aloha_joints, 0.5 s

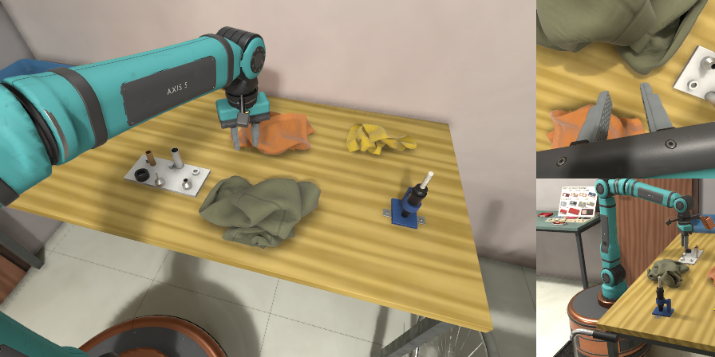R joints 26 -2 104 0 78 -49, 574 -248 167, 0 -1 -100, -40 92 -1, 36. Base. Camera 39 -353 653, 66 6 -75, 10 -100 1
[0.448, -0.042, 1.810, -0.008, 1.366, -0.853, 0.32, 0.000, 0.000, 0.000]

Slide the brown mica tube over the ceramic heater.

[0.203, -0.077, 1.887, -0.002, 1.325, -0.610, 0.32, 0.000, 0.000, 0.000]
